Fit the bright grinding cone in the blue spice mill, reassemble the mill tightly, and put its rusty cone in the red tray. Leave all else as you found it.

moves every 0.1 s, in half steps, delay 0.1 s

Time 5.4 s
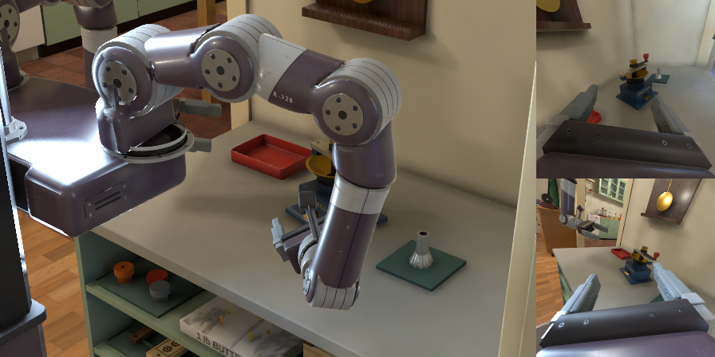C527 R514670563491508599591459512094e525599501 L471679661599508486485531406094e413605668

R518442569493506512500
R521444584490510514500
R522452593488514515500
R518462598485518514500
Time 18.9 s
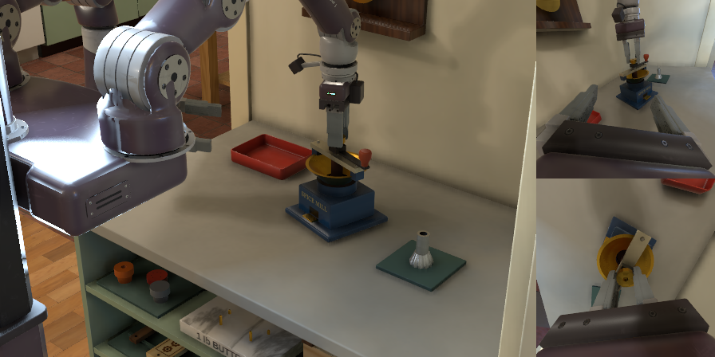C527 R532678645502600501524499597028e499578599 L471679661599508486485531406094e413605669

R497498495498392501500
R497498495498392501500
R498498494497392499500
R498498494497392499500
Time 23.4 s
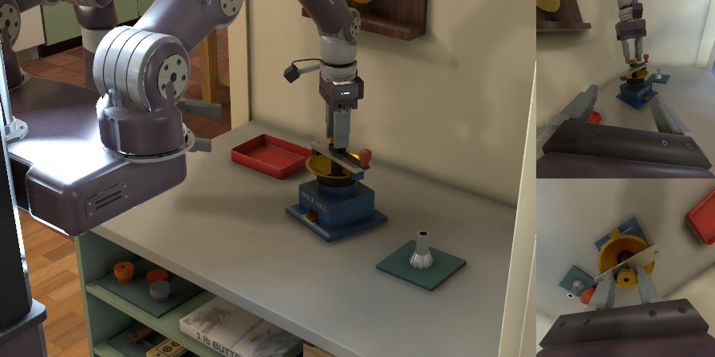C527 R532678644501600501489499599039e499579598 L471679661599508486485531406094e413605668

R498498497500612500500
R499498498502614499500
R499498498502614499500
R499498498501610502500
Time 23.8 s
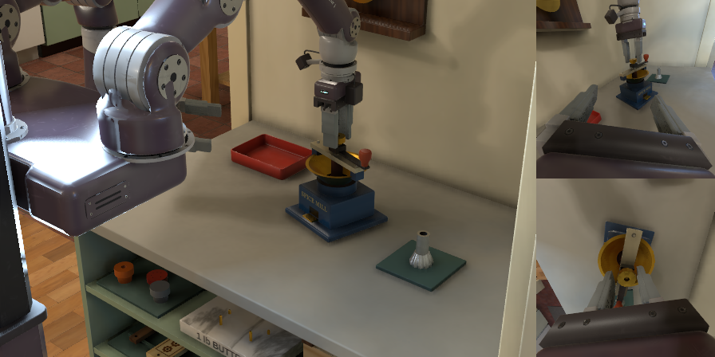C527 R532678644501600500566499575039e499579598 L471679661599508486485531406094e413605668

R499498498501586502500
R499498498502556499500
R499498498502528499500
R499498498500510500500
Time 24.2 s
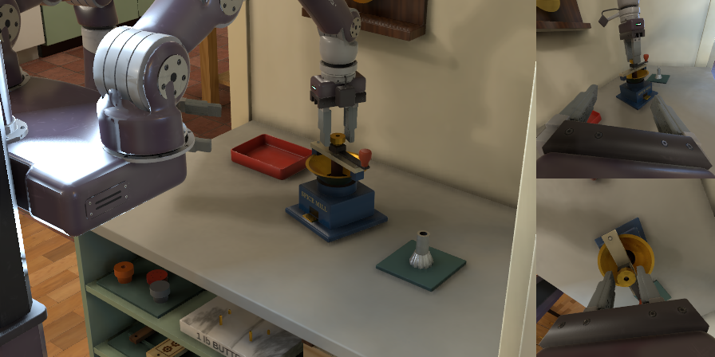C527 R531678644501600501595499530039e499579598 L471679661599508486485531406094e413605668

hold
R499498498500500500460
hold
hold
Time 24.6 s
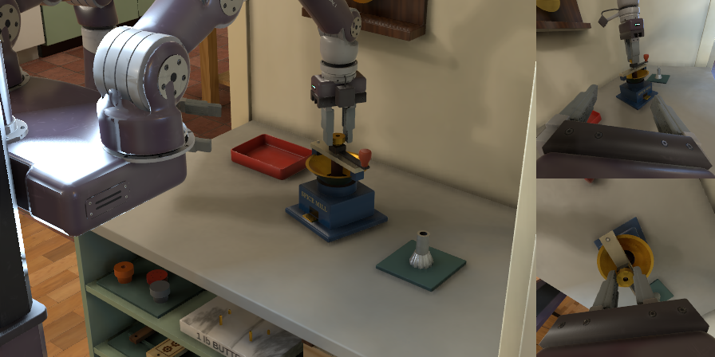C527 R532678645501600501596499527029e499579598 L471679661599508486485531406094e413605668

hold
R498498497500494500500
R498498497500468500500
R498498497500440500500
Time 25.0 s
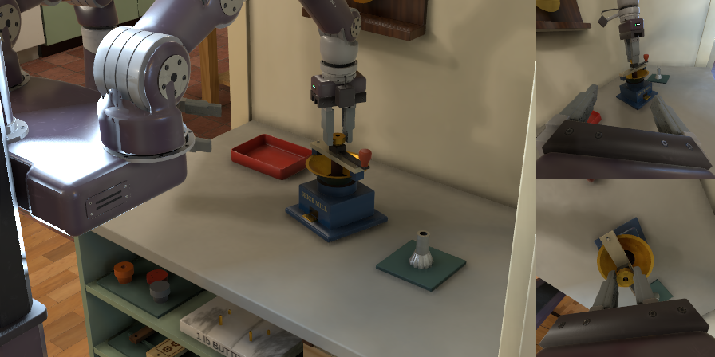C527 R532678645501600501595499531029e499579598 L471679661599508486485531406094e413605668

R497498495500416500500
R497498495500400500500
R497498495499394498500
R497498495499394498500
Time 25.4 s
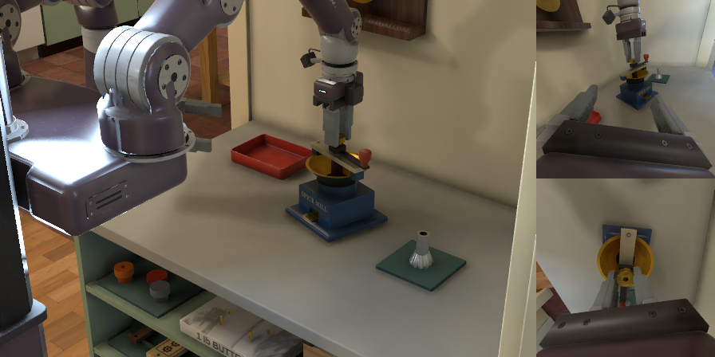C527 R532678645501600501558499581029e499579598 L471679661599508486485531406094e413605669

R497498495499392498500
R497498495498392501500
R497498495498392501500
R498498494498392501500
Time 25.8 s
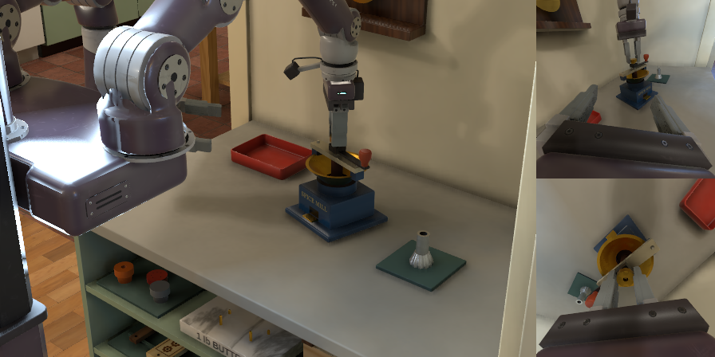C527 R532678645501600501485499599029e499578598 L471679661599508486485531406094e413605668

R498498494497392499500
R498498494497392499500
R498498494497394499500
R498498494497392499500
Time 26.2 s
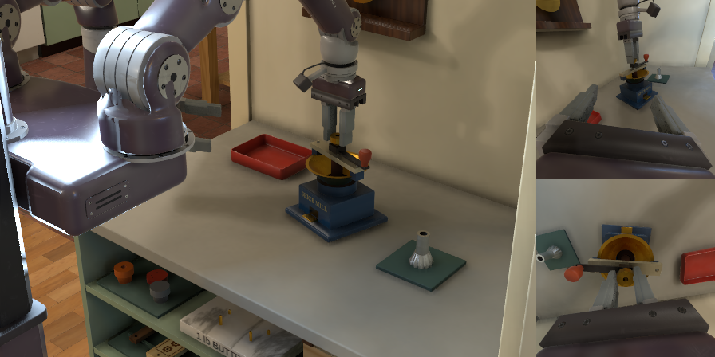C527 R532678645501600501420500560029e499579598 L471679661599508486485531406094e413605669

R500498496497392499500
R500498496499392498500
R500498496499394498500
R500498496499394498500
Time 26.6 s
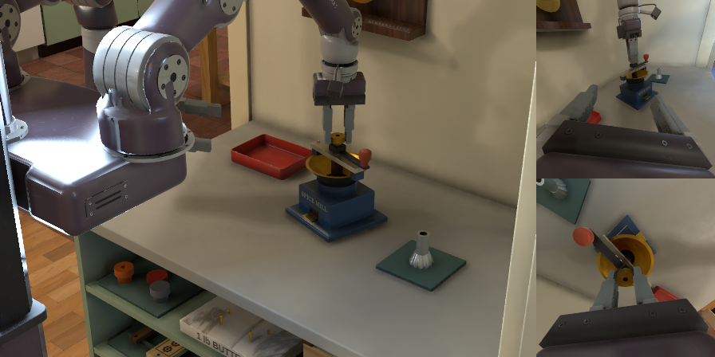C527 R532678645500600501401500487029e499579598 L471679661599508486485531406094e413605668

R500498496499394498500
R500498496499394498500
R500498496499394498500
R500498496501394497500
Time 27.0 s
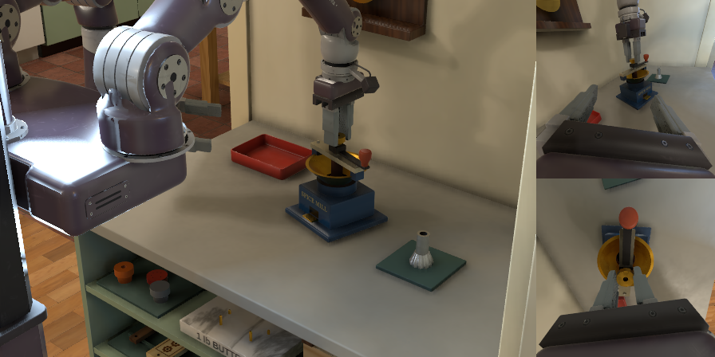C527 R532678645500600501438501421029e499579598 L471679661599508486485531406094e413605668

R500498496501392497500
R498498497499392498500
R498498497500394500500
R498498497500398500500
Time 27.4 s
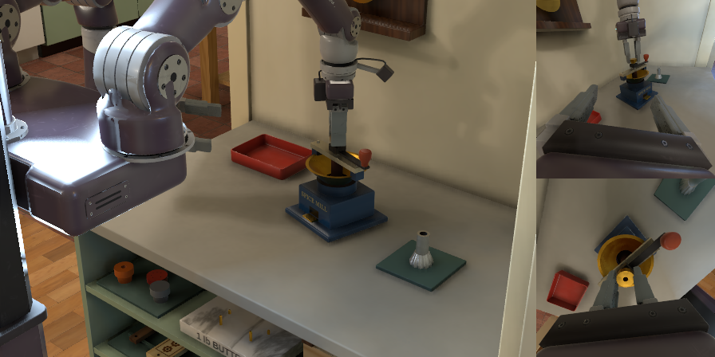C527 R532678645501600501511500401029e499579598 L471679661599508486485531406094e413605668

R498498497500412500500
R498498497500430500511
R498498497500460500500
hold
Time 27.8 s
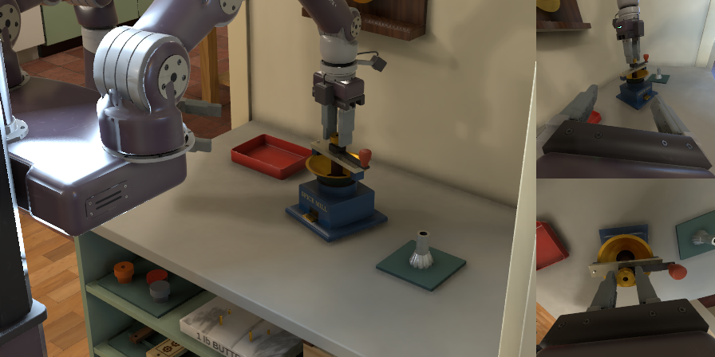C527 R532678644501600501565500424040e499579598 L471679661599508486485531406094e413605668

hold
hold
hold
R499498498500546500500
R499498498500592500500
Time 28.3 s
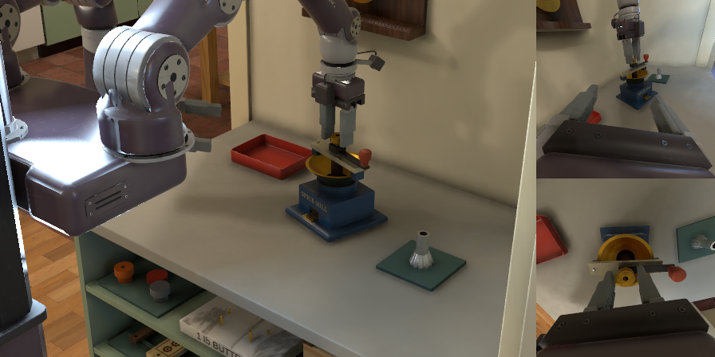C527 R531678644501600501566500425040e499579598 L471679661599508486485531406094e413605668

R501498497500612500500
R501498497500614500500
R501498497502614499500
R499498498502614499500
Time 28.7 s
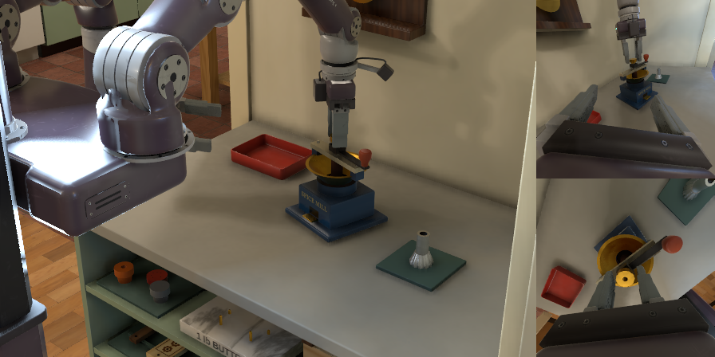C527 R532678644501600500499500400040e499579598 L471679661599508486485531406094e413605668

R499498498500614500500
R501498497500612500500
R501498497500612500500
R500498496501614502500
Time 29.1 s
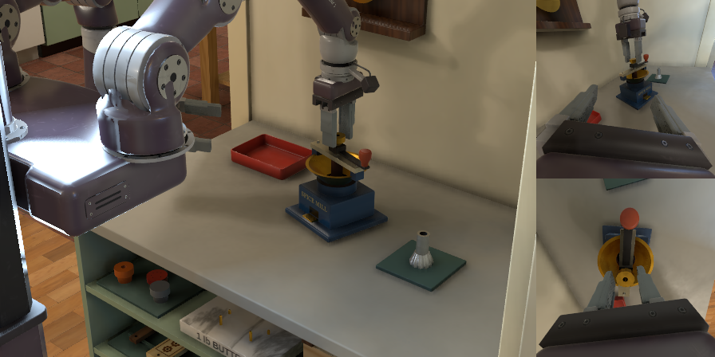C527 R532678645501600500425501434040e499579598 L471679661599508486485531406094e413605668

R498498497501614502500
R499498498502614499500
R499498498502614499500
R498498497500614500500
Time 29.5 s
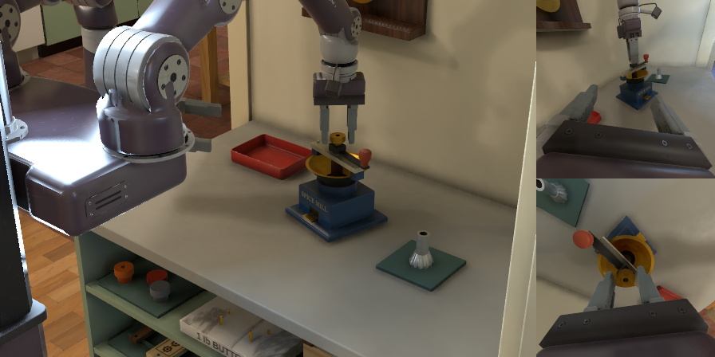C527 R532678644501600501401501511040e499579598 L471679661599508486485531406094e413605668

R498498497501612502500
R499498498501612502500
R501498497500614500500
R499498498500614500500
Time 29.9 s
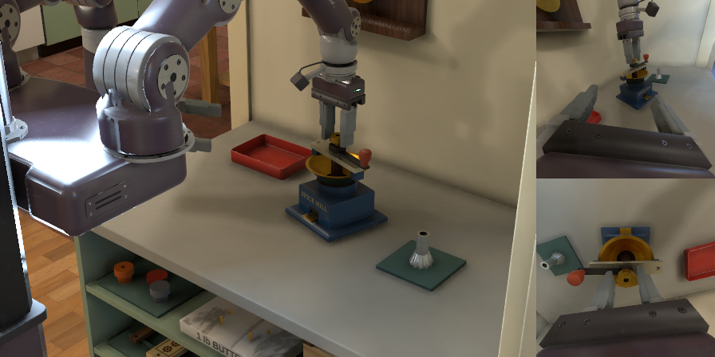C527 R532678644501600501440500580040e499579598 L471679661599508486485531406094e413605668

R498498497502614499500
R498498497502614499500
R499498498502614499500
R499498498503612501500
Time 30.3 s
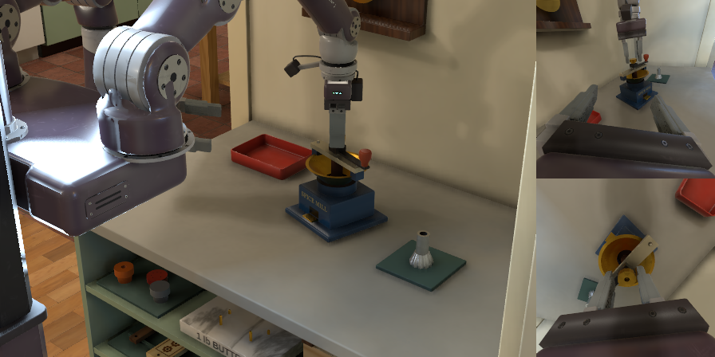C527 R532678644501600500520499598040e498579598 L471679661599508486485531406094e413605668

R499500498501612502500
R499498498500610500500
R499498498500586500500
R499498498502558499500
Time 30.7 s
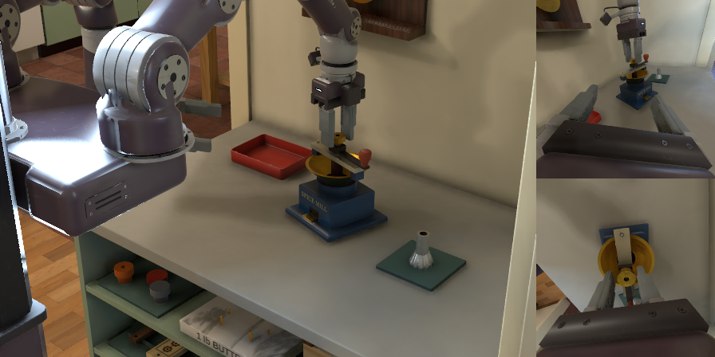C527 R532678644501600500585499553040e499579598 L471679661599508486485531406094e413605668

R499498498502530499500
hold
R499498498500500500500
R499498498500498500460
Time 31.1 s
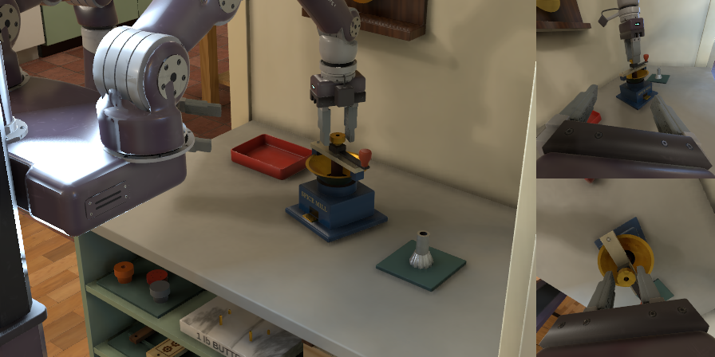C527 R531678644501600501596499527040e498579598 L471679661599508486485531406094e413605668

hold
hold
hold
R497498495500494500500
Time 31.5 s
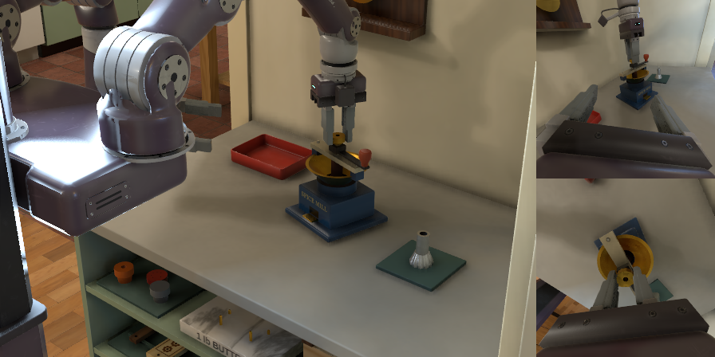C527 R532678645501600501596498528028e498579598 L471679661599508486485531406094e413605668

R497498495500470500500
R497498495498440501500
R497498495498416501500
R497498495500402500500
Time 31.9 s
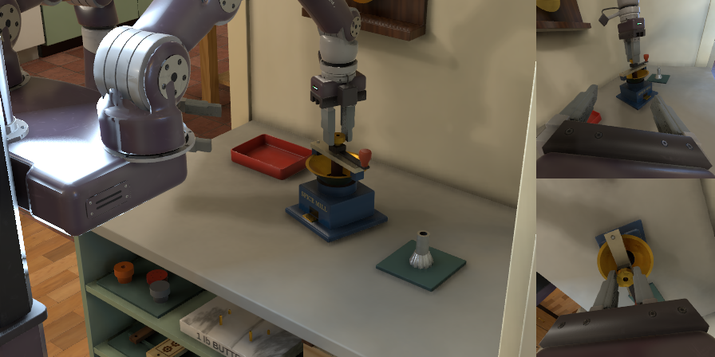C527 R532678645501600501588499548028e498579598 L471679661599508486485531406094e413605669

R497498495500394500500
R497498495497392499500
R497498495497392499500
R498498494498392501500
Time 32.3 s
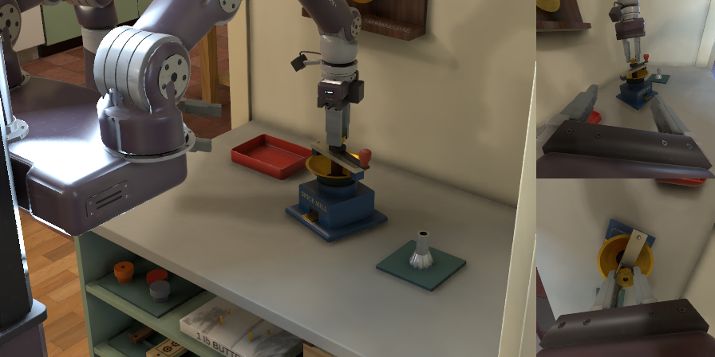C527 R532678645501600501533499594028e498579598 L471679661599508486485531406094e413605669

R498498494498392501500
R498498494498394501500
R498498494497394499500
R500498496499392498500
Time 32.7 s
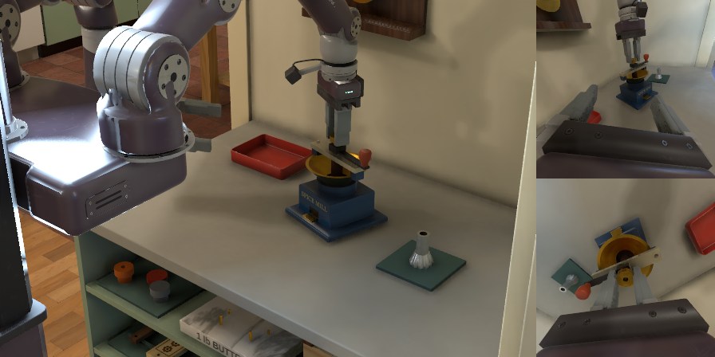C527 R532678645501600501457499590028e499579598 L471679661599508486485531406094e413605668

R500498496497392499500
R500498496497392499500
R500498496499394498500
R500498496499394498500
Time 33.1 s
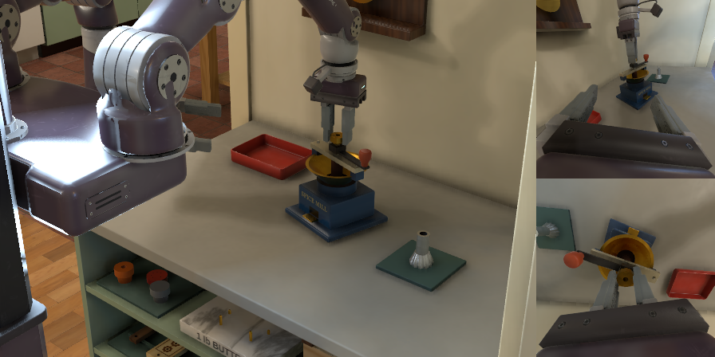C527 R532678645501600501406500534028e499579598 L471679661599508486485531406094e413605668

R500498496499394498500
R500498496499394498500
R500498496499394498500
R500498496499394498500
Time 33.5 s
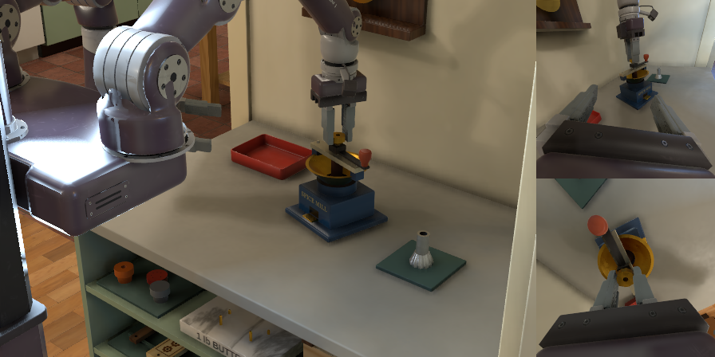C527 R532678645501600501409501459028e499579598 L471679661599508486485531406094e413605668

R500498496499394498500
R498498497499394498500
R498498497499394498500
R498498497499394498500
